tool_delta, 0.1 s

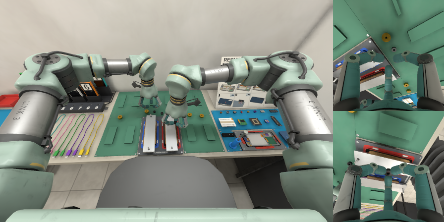R 41 434 308, -1 100 0, -24 0 -97, 12, tips 0 -14 132, 12 7 132, -12 6 132. L -87 452 442, 0 100 0, -4 0 100, 23, tips 0 19 132, 17 -9 133, -17 -10 132. Base. Head 0 48. Camera 521, 0 75 67, 100 0 0

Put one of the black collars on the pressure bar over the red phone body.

R505567501499500500488t500503498i497498498m503498499 L500500500500500500501t500500500i500500500m500500500 B500500500
